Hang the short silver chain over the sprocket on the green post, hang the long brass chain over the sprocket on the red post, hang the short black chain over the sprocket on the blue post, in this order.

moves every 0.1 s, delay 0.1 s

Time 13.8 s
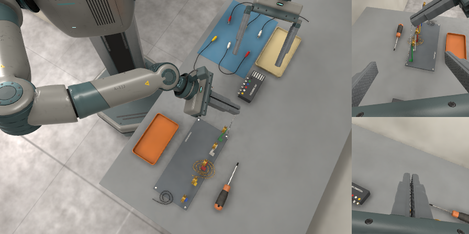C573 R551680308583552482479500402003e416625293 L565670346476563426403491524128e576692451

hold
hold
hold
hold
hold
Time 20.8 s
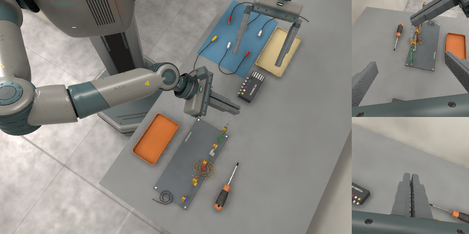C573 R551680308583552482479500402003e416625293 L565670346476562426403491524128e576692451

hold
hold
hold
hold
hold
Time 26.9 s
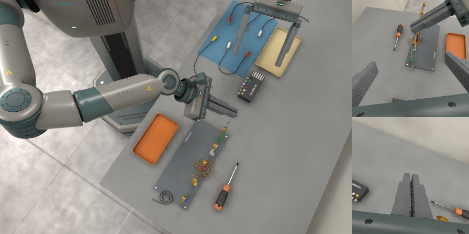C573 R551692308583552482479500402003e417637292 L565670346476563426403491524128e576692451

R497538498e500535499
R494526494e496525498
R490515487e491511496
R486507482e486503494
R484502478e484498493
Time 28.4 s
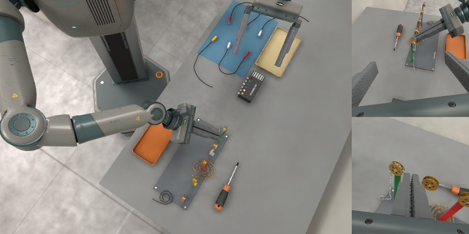C573 R541717295583552482479500402003e406656288 L565670346476562426403491524128e576692451

R498548510e502547510
R499540509e503539510
R500530507e503529509
R499517505e504517506
R499507503e502507503
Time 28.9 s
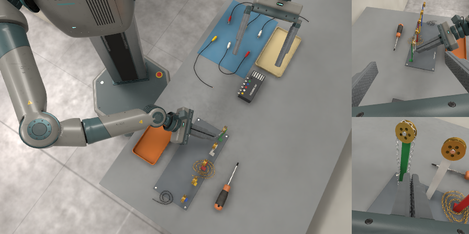C573 R541736298583552482479500402003e406673291 L565670346476563426403491524128e576692451

Re502502501
hold
hold
hold
hold
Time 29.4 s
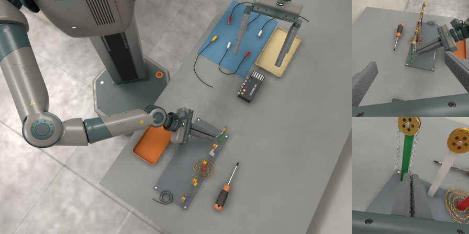C573 R541738298583552482479500402003e406675292 L565670346476563426403491524128e576692451

R499498500
hold
R499498500
hold
R499498501
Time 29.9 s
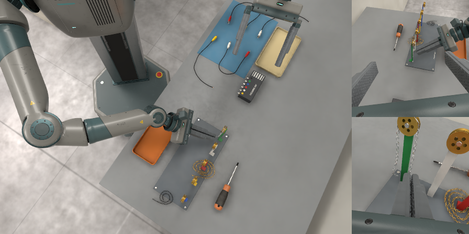C573 R541738298583552482479500402003e406675292 L565670346476562426403491524128e576692451

hold
hold
hold
hold
hold
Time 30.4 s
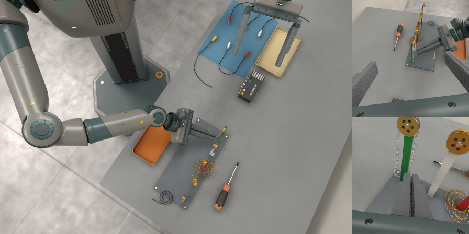C573 R541737298583552482479500402003e406675292 L565670346476562426403491524128e576692451

hold
hold
hold
hold
hold
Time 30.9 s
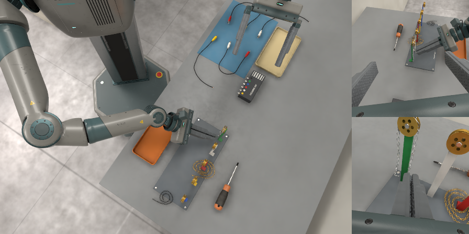C573 R541737298583552482479500402003e406675292 L565670346476562426403491524128e576692451

hold
hold
hold
hold
hold
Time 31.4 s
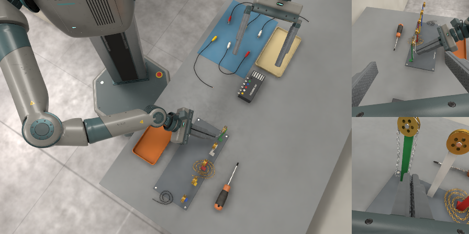C573 R541737298583552482479500402003e406675292 L565670346476562426403491524128e576692451

hold
hold
hold
hold
hold
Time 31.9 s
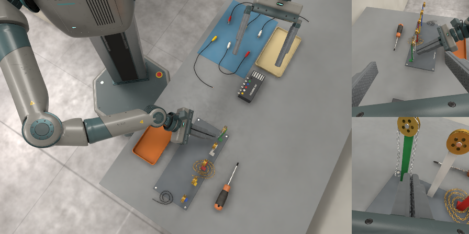C573 R541737298583552482479500402003e406675292 L565670346476562426403491524128e576692451

hold
hold
hold
hold
hold
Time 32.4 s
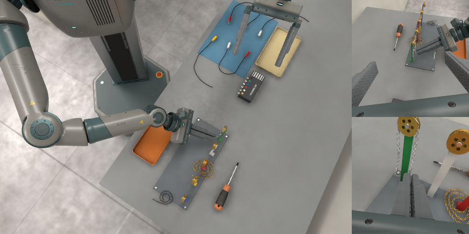C573 R541737298583552482479500402003e406675292 L565670346476562426403491524128e576692451

hold
hold
hold
hold
hold
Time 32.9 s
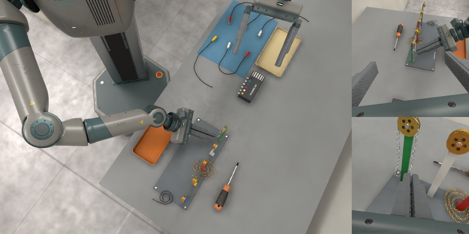C573 R541737298583552482479500402003e406675292 L565670346476562426403491524128e576692451

hold
hold
hold
hold
hold
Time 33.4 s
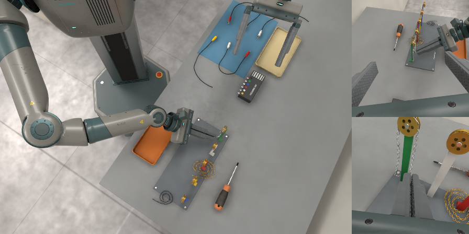C573 R541737298583552482479500402003e406675292 L565670346476562426403491524128e576692451

hold
hold
hold
hold
hold
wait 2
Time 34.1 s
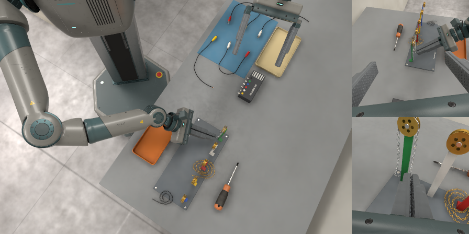C573 R541737298583552482479500402003e406675292 L565670346476562426403491524128e576692451

hold
hold
hold
hold
hold
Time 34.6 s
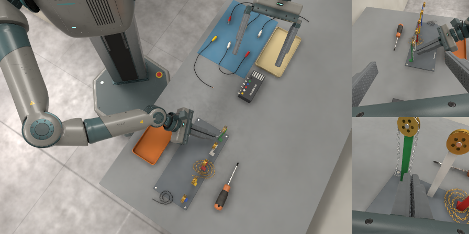C573 R541737298583552482479500402003e406675292 L565670346476562426403491524128e576692451

hold
R499499501500500500513
hold
hold
hold
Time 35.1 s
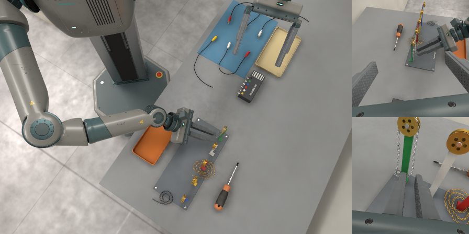C573 R541737298583552482479500402016e406675292 L565670346476563426403491524128e576692451

R495497501
R488495503
R479493503
R472491503
R469492497500501500534
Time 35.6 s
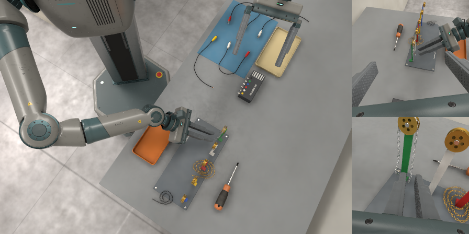C573 R538737299583553482479500402016e403674291 L565670346476562426403491524128e576692451

R470494488500503500500
R470498477500505500500
R469500465500506500500e470501494
R466501456500508500500e467500494
R464502450500509500500e467500495
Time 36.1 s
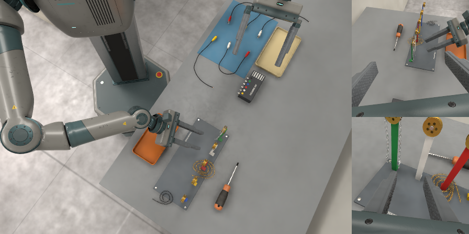C573 R526735293582553478475500403050e392673287 L565670346476562426403491524128e576692451

R464502451500509500500e470500496
R468501455500508500500
R473501464500507500500
R480500473499505500500
R486500482
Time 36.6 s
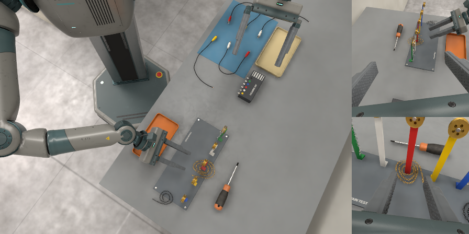C573 R513736274579553469464500407050e379673286 L565670346476562426403491524128e576692451

R492499491500502500500
R496499496500501500500
hold
hold
hold
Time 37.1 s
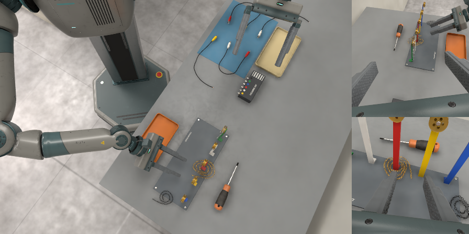C573 R509736269578553467461500408050e376673285 L565670346476562426403491524128e576692451

hold
R507504497500498500462
R515510493500496500500
R526517488500493500500
R532521485500492500500
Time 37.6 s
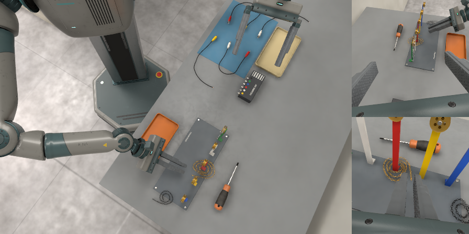C573 R512738267579553469463500407012e378673285 L565670346476563426403491524128e576692451

R530521486500492500500
R523519489500494500500
R513517494
R505515498
R501510500
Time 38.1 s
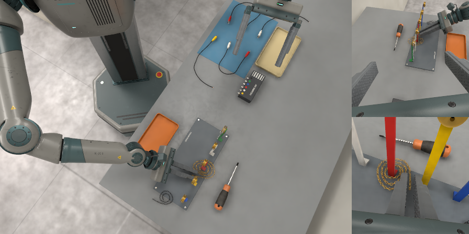C573 R523747262581553476472500404012e391673287 L565670346476563426403491524128e576692451

hold
R499501501
R499500501
R499500501500500500488
hold
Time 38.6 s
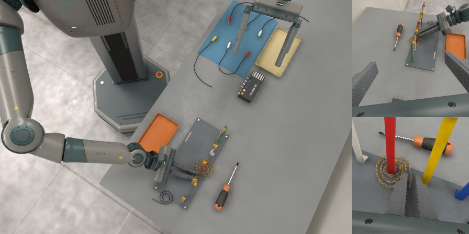C573 R523749262581553476472500404010e392675288 L565670346476562426403491524128e576692451

hold
hold
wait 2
R499491502
R497481504
R496465507
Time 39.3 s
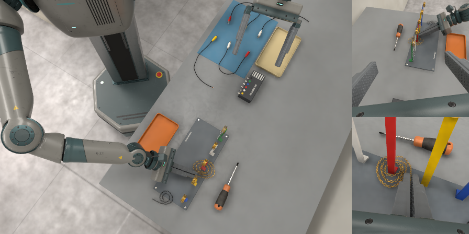C573 R523748263581553476472500404003e392675288 L565670346476563426403491524128e576692451

R494454510
R494443511499501500500e490460490
R494437510500502500500e490456491
R495434508500503500500e492450492
R497435505500503500500 Le501500500
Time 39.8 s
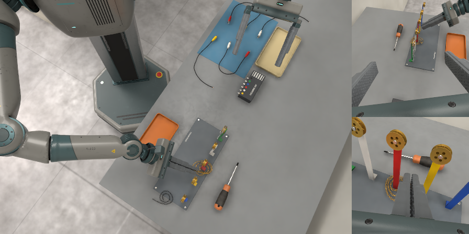C573 R521728266581553474470500405003e388662284 L565670346476562426403491524128e576692451

R498441503500503500500
R500447501
R505457496500502500500
R512465491
R523473488
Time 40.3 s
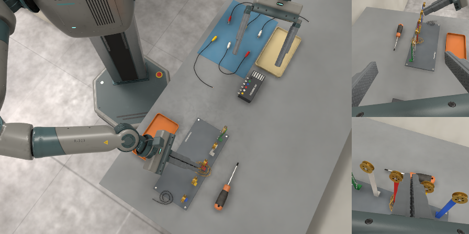C573 R521706266580553472467500406003e387641283 L565670346476562426403491524128e576692451

R531480490
R537484501499501500500
R536485515
R527484529
R515484538500501499500
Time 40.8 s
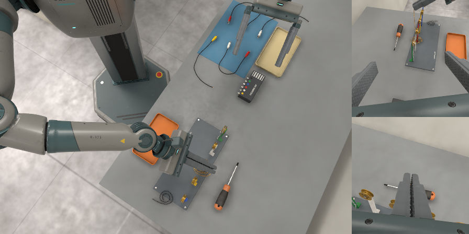C573 R535699265579553471466499406003e400632286 L565670346476563426403491524128e576692451

R498483540500501499500
R483482535500501499500e485497496
R469480522e474491494
R462478508e468486494
R462475491500501500500e466478496
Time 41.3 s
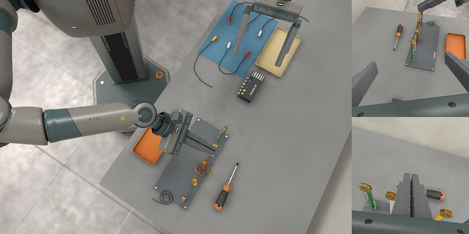C573 R530691278579552469464499407003e396629286 L565670346476562426403491524128e576692451

R468472477e470472499
R482470467
R496468463500501500500 L499499501
R512466468
R524464476
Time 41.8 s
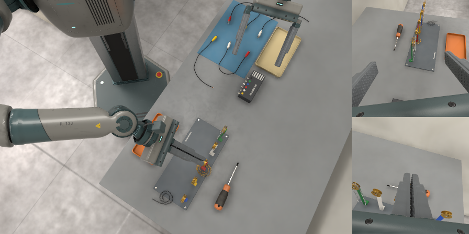C573 R523680268579552469463500407003e388619286 L565670346476563426403491524128e576692451

R531463491500501500500
R533461505
R528460521
R520459531
R506459536
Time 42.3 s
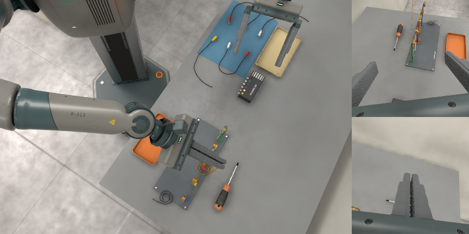C573 R536664268579553468462500407003e402600296 L565670346476563426403491524128e576692451

R493459535
R480461527e482470512
R471463516e474471510
R467466501e471472510
R468466488e473472512
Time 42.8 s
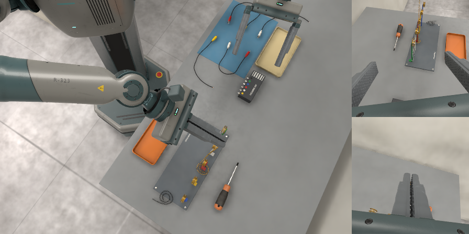C573 R529648277579552468462500407003e394588301 L565670346476562426403491524128e576692451

R476466477e481474514
R486466471e490482511
R499466470
R509468474
R519471483
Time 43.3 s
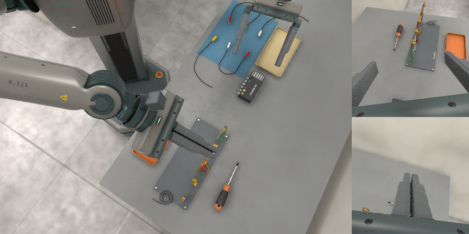C573 R524636268579553468462500407003e389581305 L565670346476562426403491524128e576692451

R525474494
R526475507e527501506
R524475519e525492513
R515474527
R505475531
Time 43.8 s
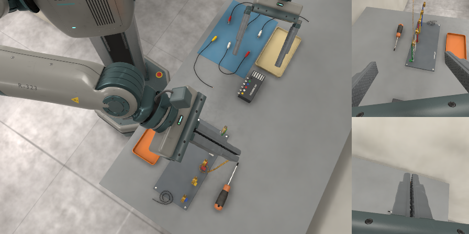C573 R534626267579553468462500407003e397583305 L565670346476563426403491524128e576692451

R493476528
R484479523
R477481513e482486506
R474483503e478492501
R475484491e479501494
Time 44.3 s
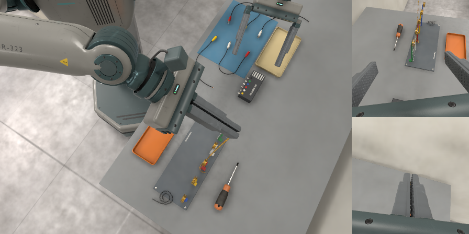C573 R530616276579552468462500407003e392574311 L565670346476563426403491524128e576692451

R477484481e482509488
R484486476
R490487475
R496490480
R499491485
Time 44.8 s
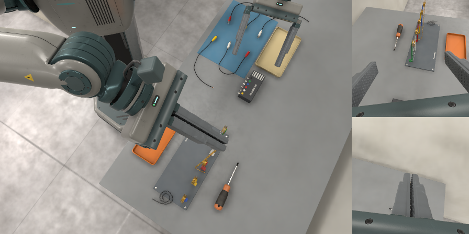C573 R524611268579553468463500407003e387577307 L565670346476563426403491524128e576692451

hold
hold
R499498500
hold
hold
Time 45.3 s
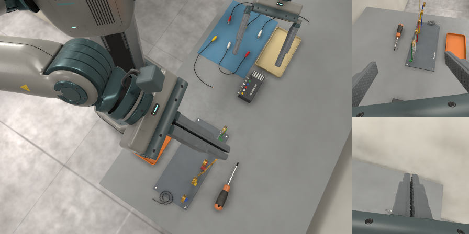C573 R524610265579553468462500407003e388580305 L565670346476562426403491524128e576692451

hold
hold
hold
hold
hold
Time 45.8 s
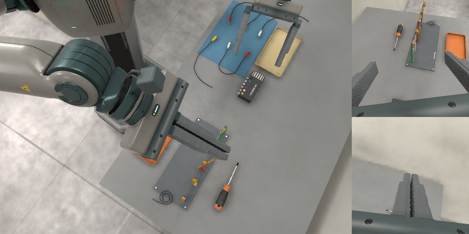C573 R524610265579553468462500407003e388580305 L565670346476562426403491524128e576692451

hold
hold
hold
hold
hold
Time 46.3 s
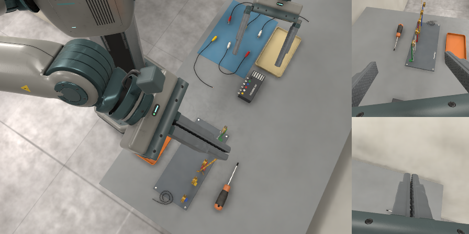C573 R524610265579553468462500407003e388580305 L565670346476563426403491524128e576692451

hold
hold
hold
hold
hold
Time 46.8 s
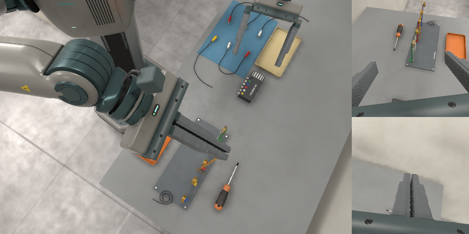C573 R524610265579553468462500407003e388580305 L565670346476563426403491524128e576692451

hold
hold
hold
hold
hold
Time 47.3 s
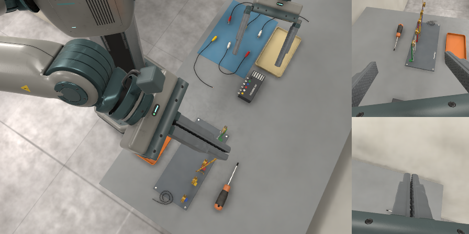C573 R524610265579553468462500407003e388580305 L565670346476562426403491524128e576692451

hold
hold
hold
hold
hold
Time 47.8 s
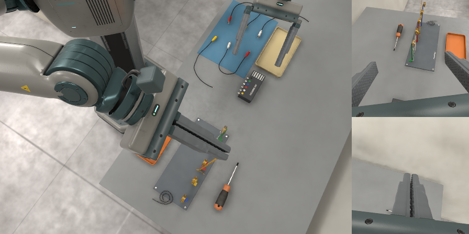C573 R524610265579553468462500407003e388580305 L565670346476563426403491524128e576692451

hold
hold
hold
hold
R498508501
R498520501e502502499
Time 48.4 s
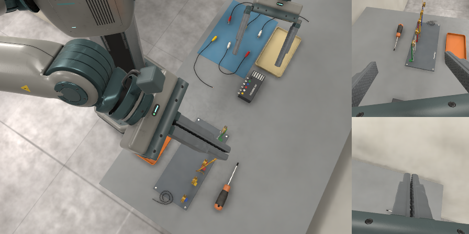C573 R524610265579553468462500407003e388580305 L565670346476563426403491524128e576692451

R498537501e502504497
R498549501e503505497
R498560502e506506496
R498566502e510506497
R498570502
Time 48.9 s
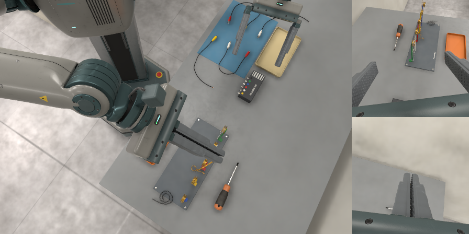C573 R524628265579552468462500407003e389581304 L565670346476563426403491524128e576692451

R498571502
R498571502
R498571502
R498570501
R498570501
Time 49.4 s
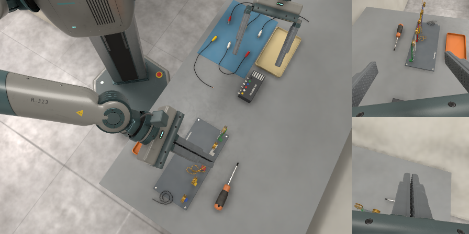C573 R524657265579553468462500407003e391596295 L565670346476562426403491524128e576692451

R499570502
R499569502
R499569502
R498567501
R498561502
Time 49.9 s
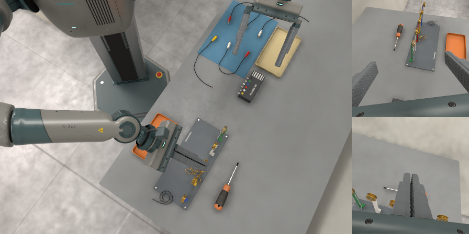C573 R524684265579553468462500407003e391619287 L565670346476562426403491524128e576692451

R499551502e501555493
R501537505e505540497
R504524510e508528500
R508513516e512518502 Le501501499
R512505522
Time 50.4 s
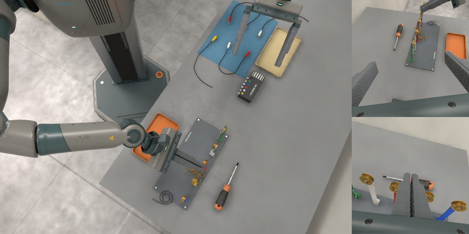C573 R525704266579552468462500407003e392640284 L565670346476563426403491524128e576692451

R514500525
R514501526
R513501524
R511503521
R506511515
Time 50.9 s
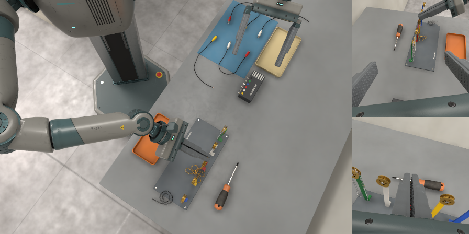C573 R531706275579552468462500407003e398643285 L565670346476562426403491524128e576692451

R502520510
R498531506
R496539504
R494546504
R493551504
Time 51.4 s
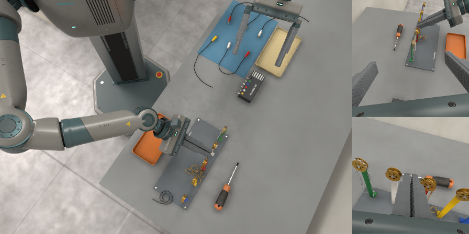C573 R532717280579553468462500407003e400655286 L565670346476563426403491524128e576692451

R492554506
R490554508
R485549514
R480541520
R475530528
